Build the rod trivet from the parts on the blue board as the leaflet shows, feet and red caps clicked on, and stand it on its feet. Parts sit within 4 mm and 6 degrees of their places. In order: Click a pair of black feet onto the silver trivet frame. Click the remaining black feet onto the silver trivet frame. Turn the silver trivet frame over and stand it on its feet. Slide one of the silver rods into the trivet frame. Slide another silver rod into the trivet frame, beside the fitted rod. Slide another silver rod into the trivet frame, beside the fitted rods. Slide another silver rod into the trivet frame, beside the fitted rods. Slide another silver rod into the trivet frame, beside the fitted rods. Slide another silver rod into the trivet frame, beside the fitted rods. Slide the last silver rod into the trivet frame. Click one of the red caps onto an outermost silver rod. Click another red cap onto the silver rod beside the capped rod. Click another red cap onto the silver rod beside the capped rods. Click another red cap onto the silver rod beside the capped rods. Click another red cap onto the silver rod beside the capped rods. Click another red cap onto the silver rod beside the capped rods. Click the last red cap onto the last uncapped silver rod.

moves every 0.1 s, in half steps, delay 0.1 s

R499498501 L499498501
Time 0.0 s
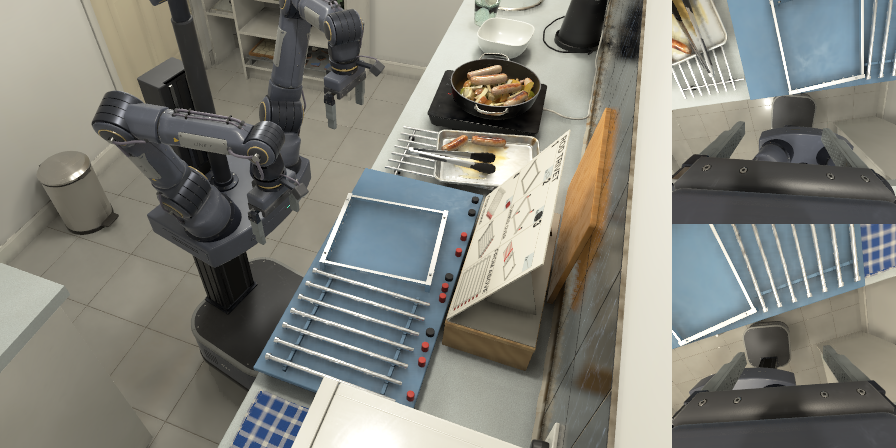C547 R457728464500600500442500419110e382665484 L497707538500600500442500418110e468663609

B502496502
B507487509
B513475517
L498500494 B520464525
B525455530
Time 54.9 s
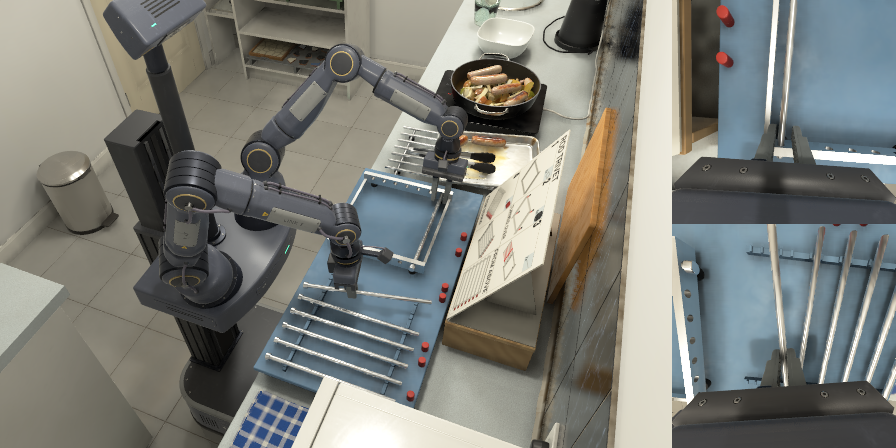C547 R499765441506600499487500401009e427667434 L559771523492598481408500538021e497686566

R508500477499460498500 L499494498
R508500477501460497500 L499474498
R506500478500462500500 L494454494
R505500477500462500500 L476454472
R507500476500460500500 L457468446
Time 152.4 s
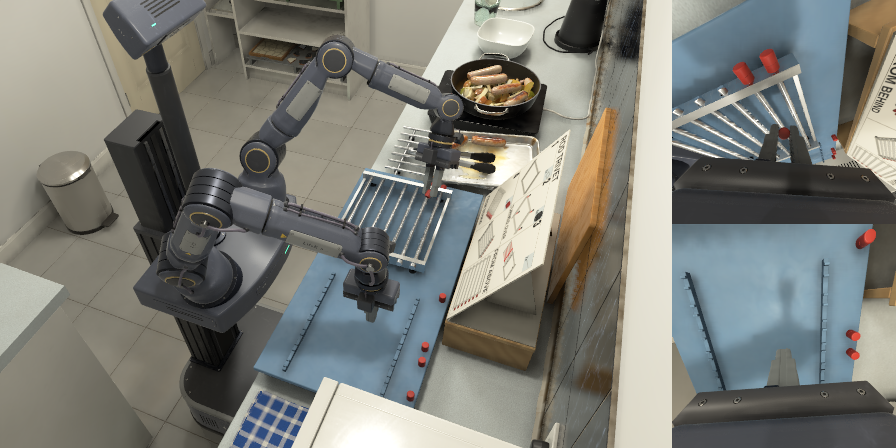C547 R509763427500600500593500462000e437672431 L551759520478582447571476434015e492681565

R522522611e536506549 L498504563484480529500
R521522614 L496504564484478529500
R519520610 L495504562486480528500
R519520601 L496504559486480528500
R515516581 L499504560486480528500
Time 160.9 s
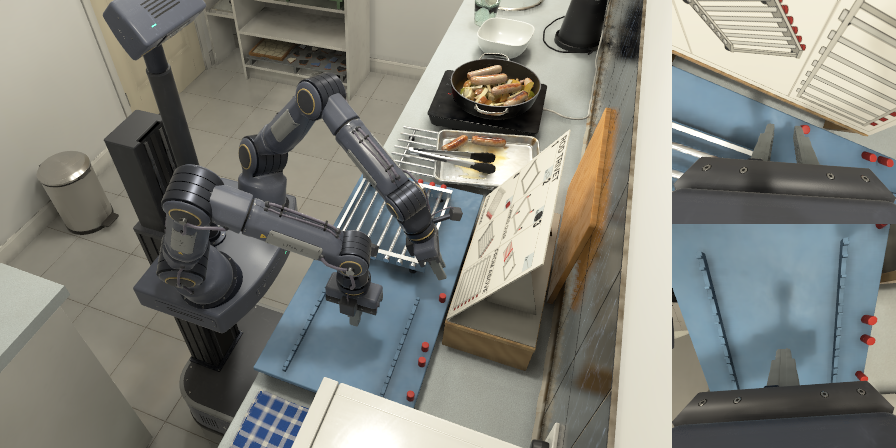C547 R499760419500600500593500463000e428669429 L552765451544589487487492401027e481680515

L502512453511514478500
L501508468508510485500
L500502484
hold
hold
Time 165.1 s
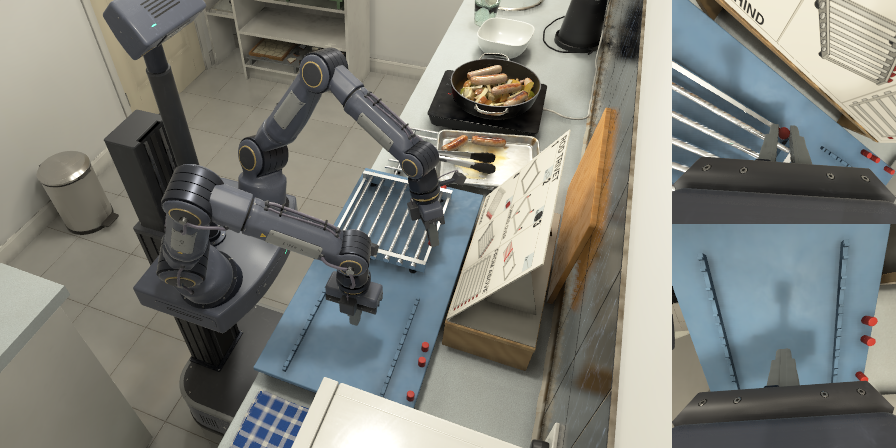C547 R499760420500600500593500463000e428669429 L548760479515596477520474406015e485674541

L492492573484480529500
L492494573484480529500
L491496571484480529500
L490496569486480528500
L491496571486478528500
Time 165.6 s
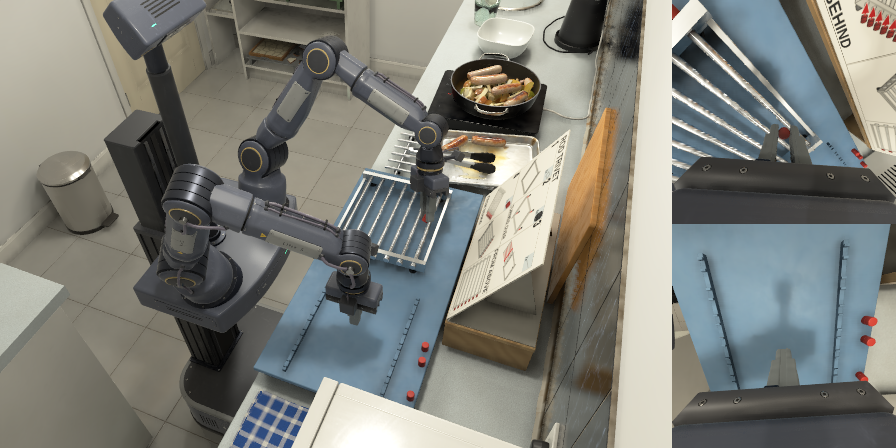C547 R499760420500600500593500463000e428669429 L547759498496593464544470416015e485674554

L489498572487478530500
R500500504 L491500571484480529500
R505506529 L492502568486480528500
R512512560 L493502570486480528500
R516516587 L493502570484480529500
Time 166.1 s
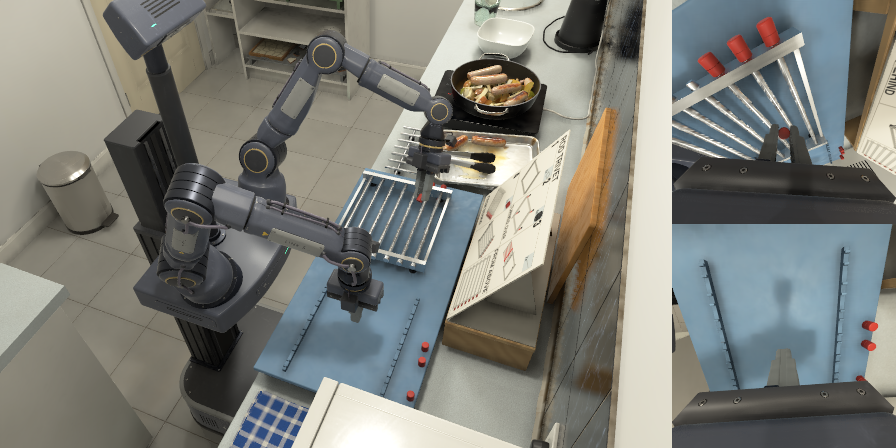C547 R500762426500600500593500463000e429669430 L545759517480584450567474431015e487677564

R519520601 L493504570484480529500
R520522612 L494504572486480528500
R520524612 L494504569486480528500
R520522608 L493504567486480528500
R521520605e540512553 L494504569486478528500
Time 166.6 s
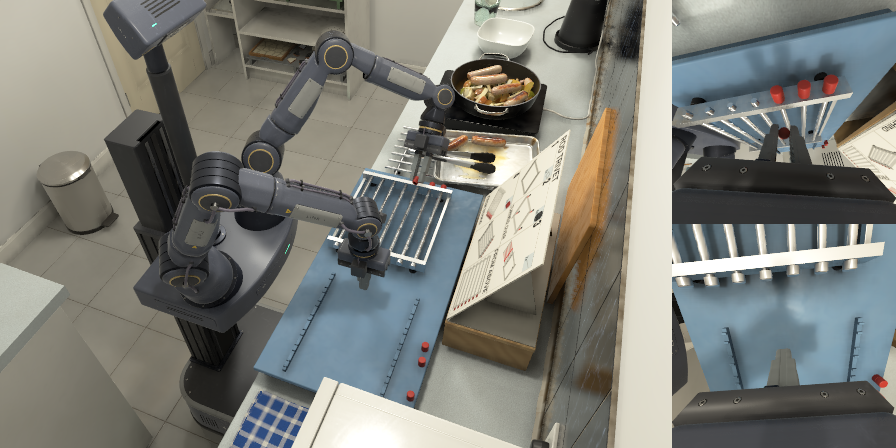C547 R507768457500600500593500463000e439671440 L544760537470568433585487450015e491683572

R515516581 L493504567486480528500
R510510556 L493508563485482526500
R505504534 L493520541488486520500e519534531
R505500522 L490534519493490513500
R504500516 L489540497497494506500
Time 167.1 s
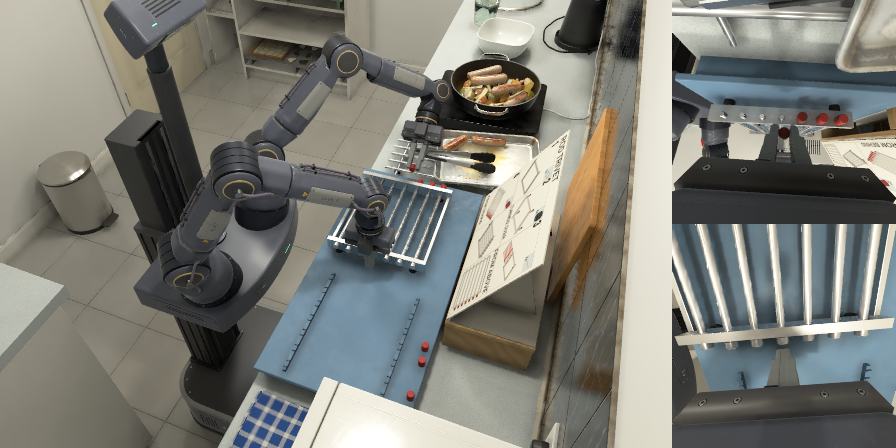C547 R510770469500600500593500463000e444673448 L542765548469555423592499462015e496691580

R503500514 L492536489499498503500
R502498508 L494522489
R499498503
hold
hold
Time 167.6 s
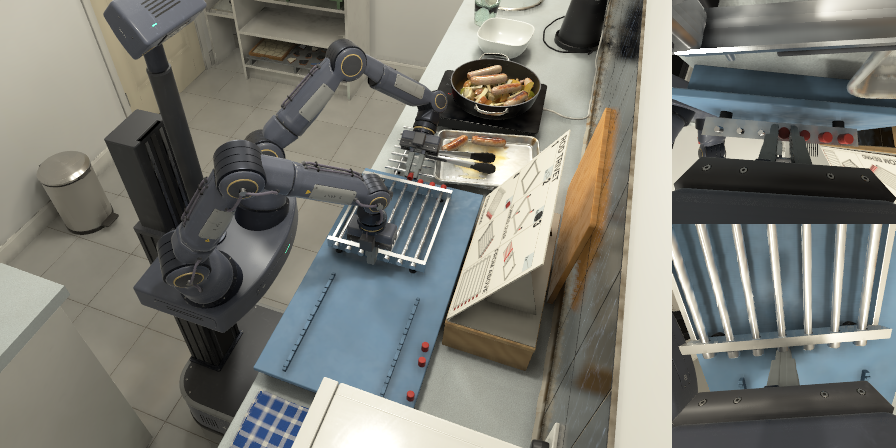C547 R510771471500600500593500463000e445673449 L542770547469554422593500463015e497693580

hold
hold
L496498497
hold
L496496497
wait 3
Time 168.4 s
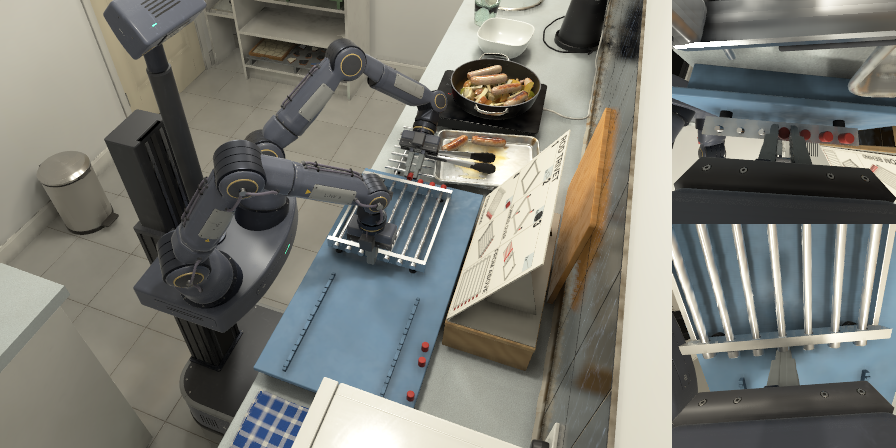C547 R510771471500600500593500463000e445673450 L541770547469554422593500463015e497692580

R499498503 L494500494
R500498504 L490500490
L491500487
L493498488
L492498486
L492498489
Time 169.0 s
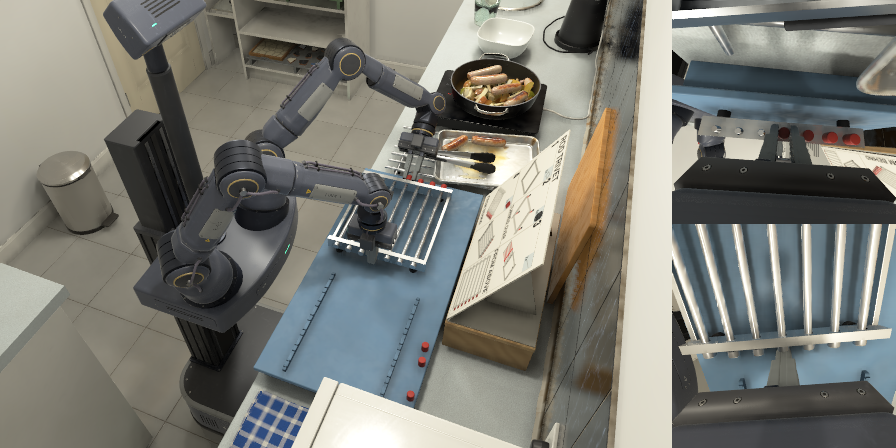C547 R511770471500600500593500463000e445673450 L540770544469554422593500463015e496691579

L494498494
hold
hold
L492498486
R500500504 L489498479
R500500509 L488498474
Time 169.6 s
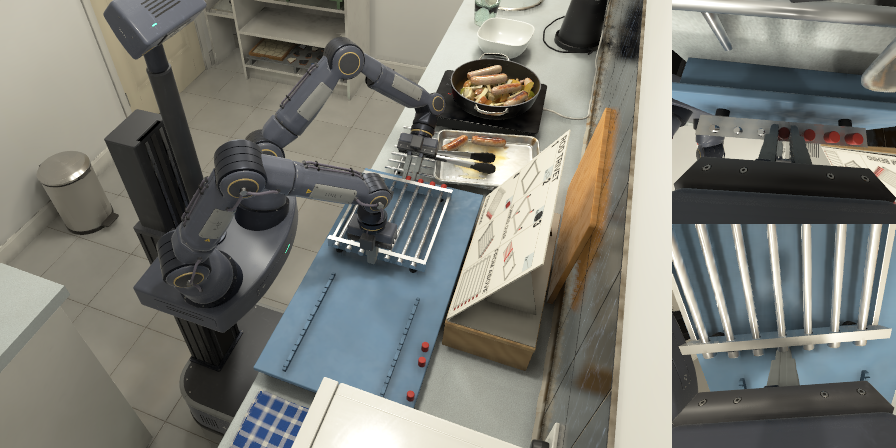C547 R511770471500600499593500462000e445673450 L540770543469555422593500463015e495690579

R501498515 L487498473
hold
R502498512 L489498476
R499498507 L491498484
R496498500 L496498493
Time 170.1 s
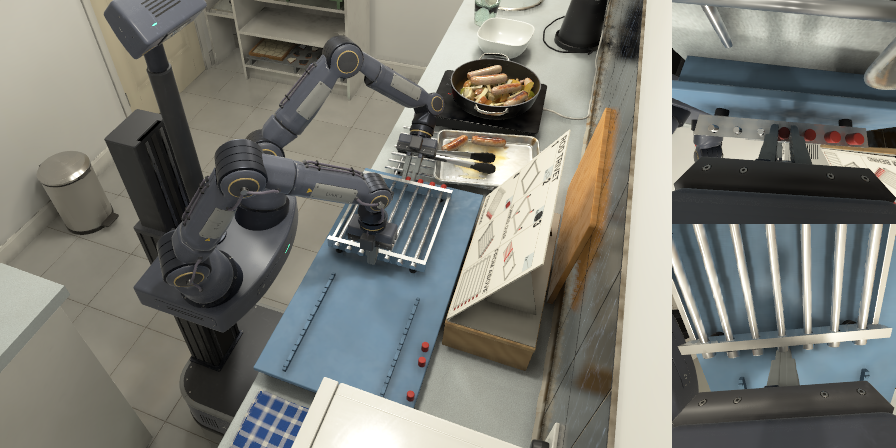C547 R511771470499600498593500462000e446673450 L539770543470556423593500463015e495690578

R494498494 L497498499
R494500489 L499498503
L500498504
R496498497
hold
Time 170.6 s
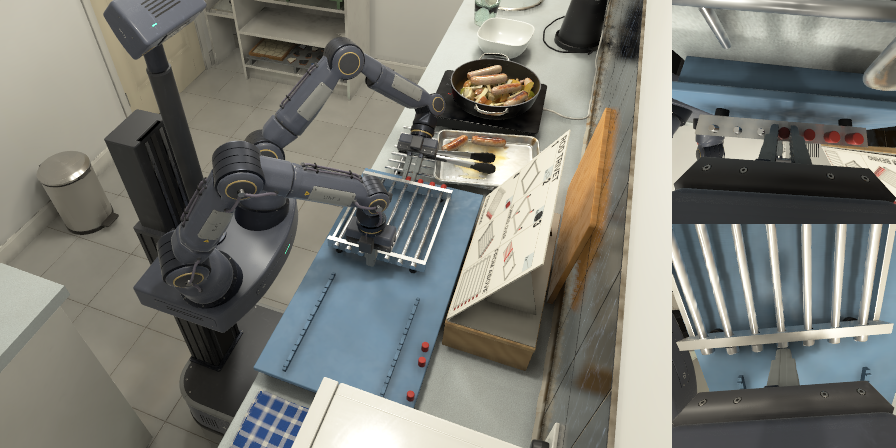C547 R510771469500600500593500463000e445673448 L540770543469554422593500463015e496691579

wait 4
R496500497
hold
hold
hold
R481494474 L498498501500500500510
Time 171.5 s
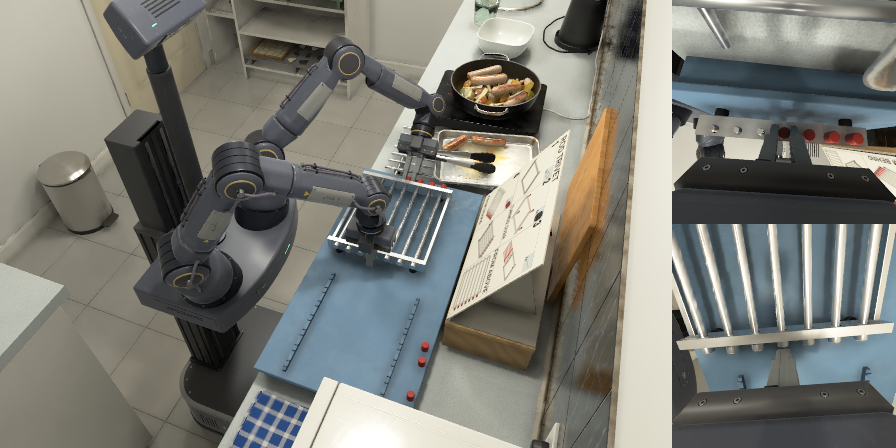C547 R509771469500600500593500463000e445673448 L540770543469554422593500463015e496691579

R461492449 L497498499500500500509
R440488428
R425484418
R422480415
R419480414 L498494501
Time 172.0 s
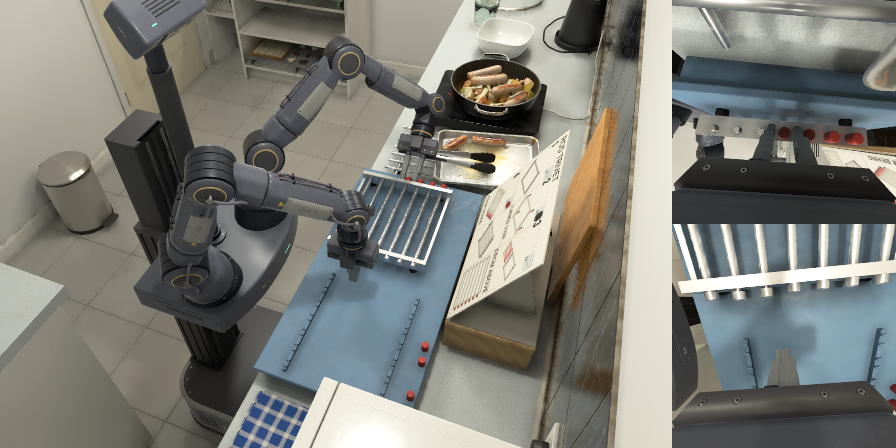C547 R495767451501600500593500463000e429667438 L540770543469554422593500463024e496691579

R420482416 L501472506
R420482416 L503448505503502496503
R420482416 L499448473508508486500
R420482416 L496462434514514479500
R421482413 L494474410518518474500
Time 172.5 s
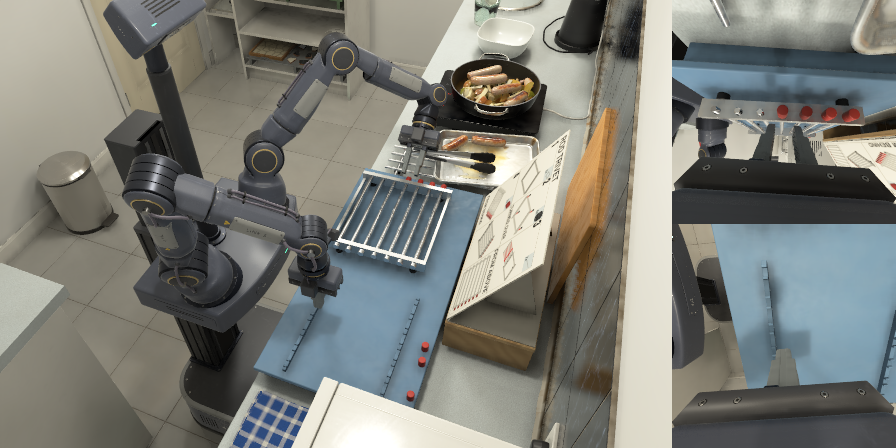C547 R474763429501600500593500463000e407664429 L540761538469561427590495458027e491684575

R421482413 L494480405519520472500
R423482417 L492484406519520472500
R425482420 L494486405518520470500
R440486440 L495486407518518470500
R459490458 L495486407517518473500
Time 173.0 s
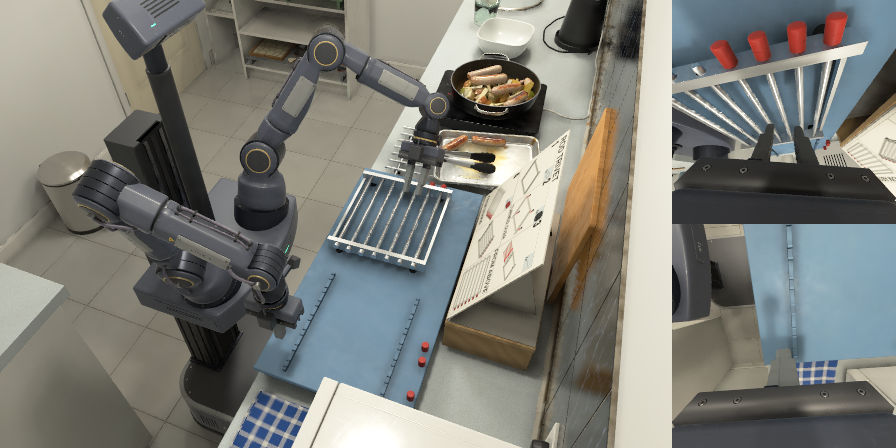C547 R455759409501600500593500463000e388665429 L539757512476579444578481440027e485676565

R480494479 L495488407517518473500
L496490404519520472500
L496492409519520472500
L498494408518520470500
L497498406518520470500
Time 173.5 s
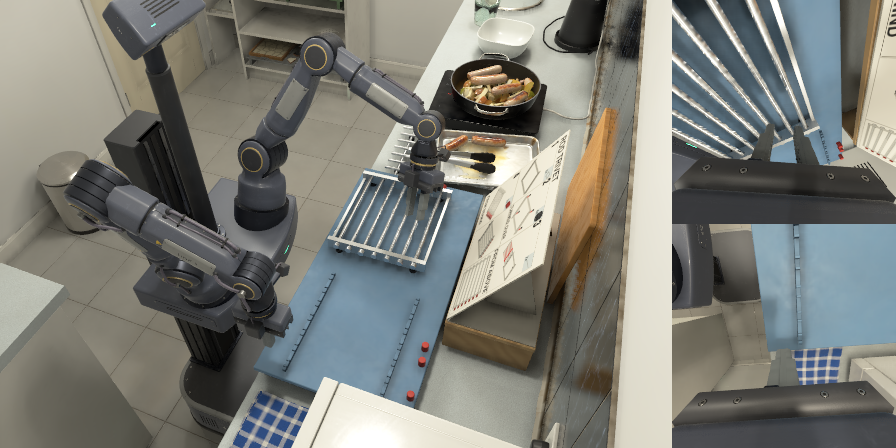C547 R453758406500600500593500463000e386665429 L538755488489592462560475424027e484673552

L498502408519518472500
L497506406519518472500
L498506405516518471500
L498508405516520471500
L499512410519520472500
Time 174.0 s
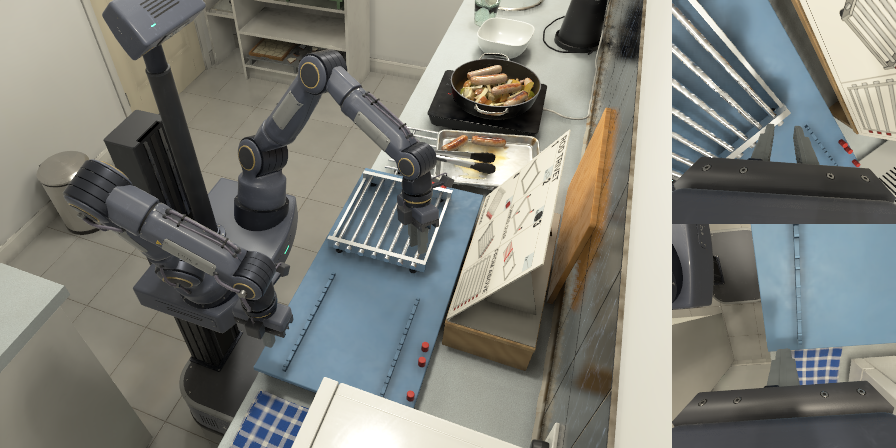C547 R453758406500600500593500463000e386665429 L538756463509597477539476411027e484675532

L498516405518520470500
L498518405518518470500
L498518408516518471500
L499520407518520470500
L501520406519520472500
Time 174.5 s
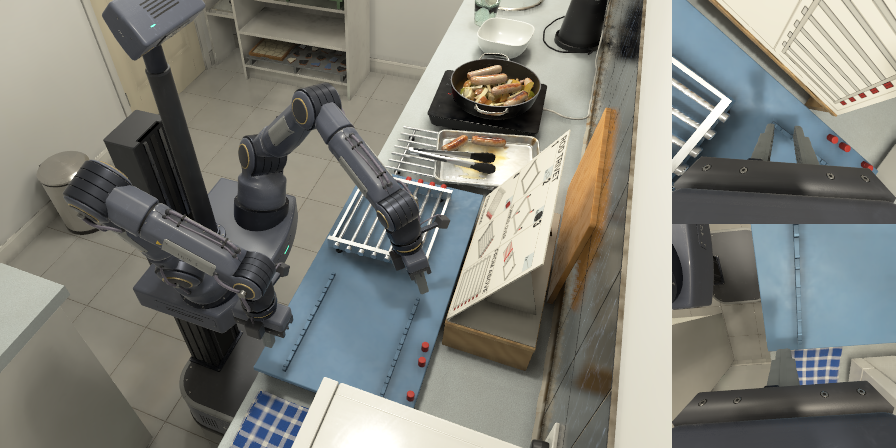C547 R453758406500600500593500463000e386665429 L538761437531594490516484403027e479684507

L498520405517520473500
L498520405516520471500
L500518411516518471500
L498514430513514477500
L499510453508510485500
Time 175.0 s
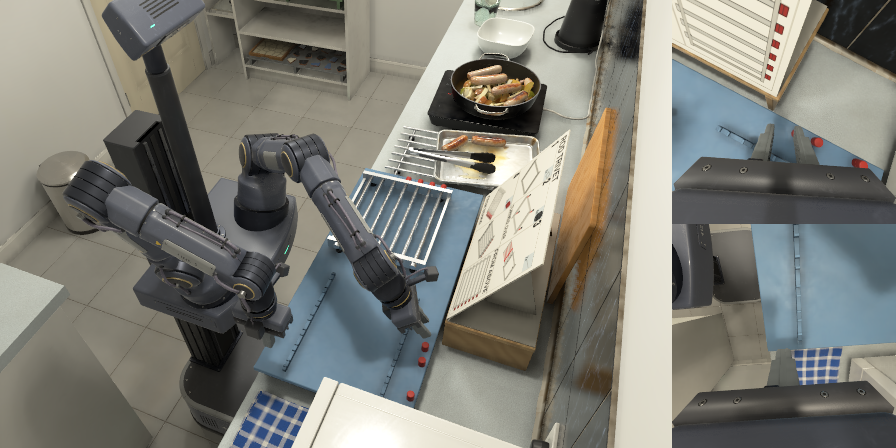C547 R453758405500600500593500463000e386665429 L538767413552586497498498400027e473702484

L500504479502506492500
L499500494501502497500
hold
L499500503500500500500
hold
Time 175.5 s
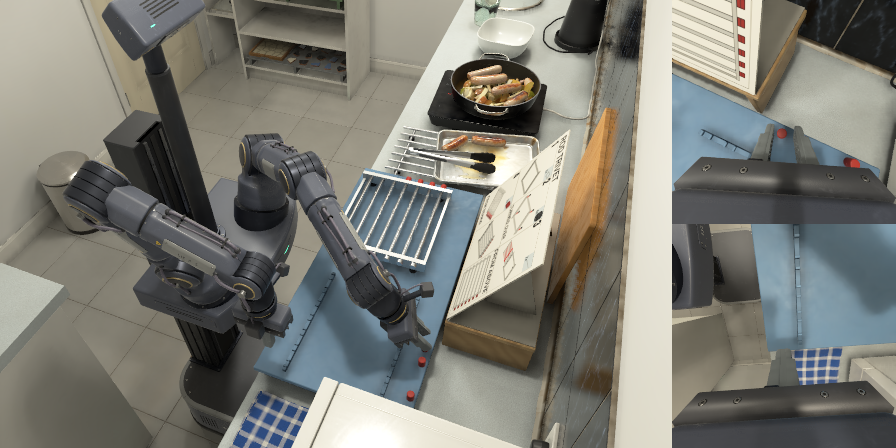C547 R453758406500600500593500463000e386665429 L538767410555584498496500400027e472706481

hold
L501498506
R500498504
L501498506
hold
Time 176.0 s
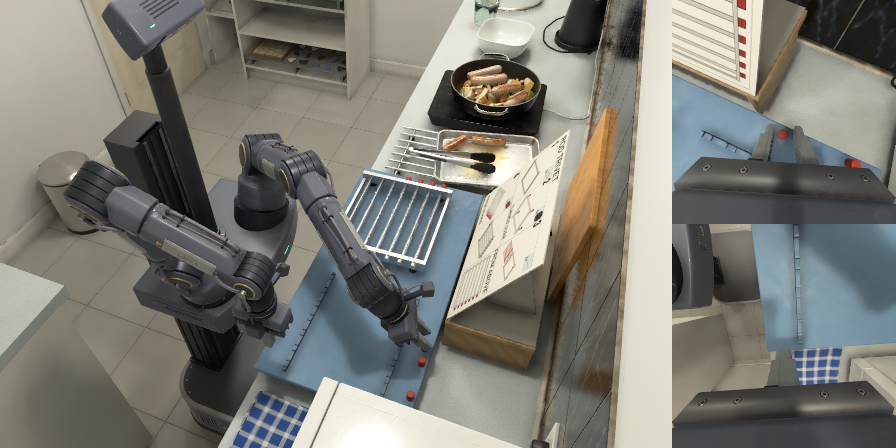C547 R453758406500600500593500463000e386665429 L539767411555584497496500400027e472705482

hold
hold
L497514504
L497530504
L498536501
L499528503
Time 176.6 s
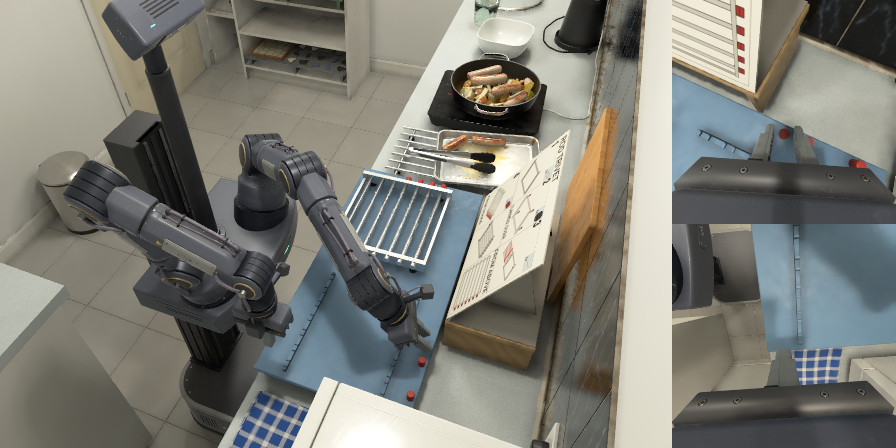C547 R453758406500600500593500463000e386665429 L538772411555584498496500400027e472707481

L499516503
hold
hold
L497498504500500500473
hold
hold
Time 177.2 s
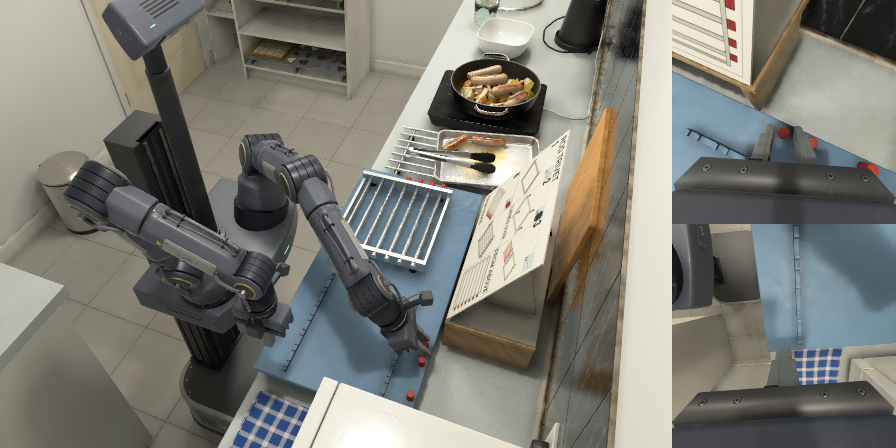C547 R453758406500600500593500463000e386665429 L538775411555584498496500400027e472707481

hold
hold
hold
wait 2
L499468503
L499440510499500503500
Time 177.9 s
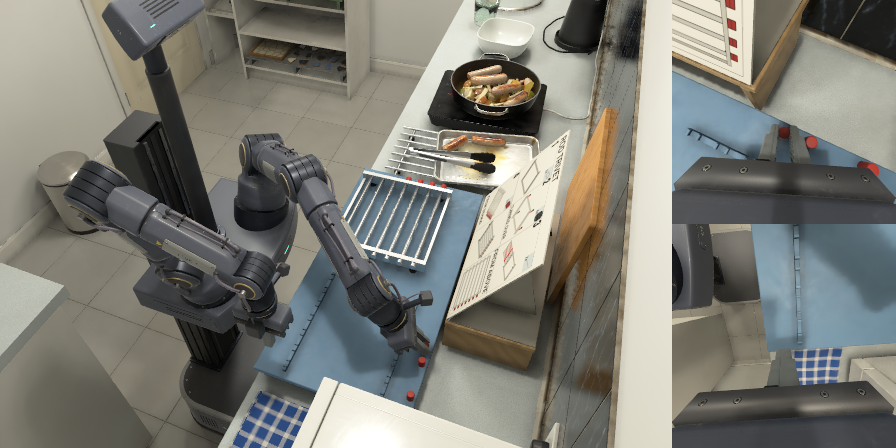C547 R453758406500600500593500463000e386665429 L538773411555584498496500400015e472707481

L496434539492494511500
L497454574487486518500
L498470597484482525500
L494484606482480530500e534424595
L493490609482480530500
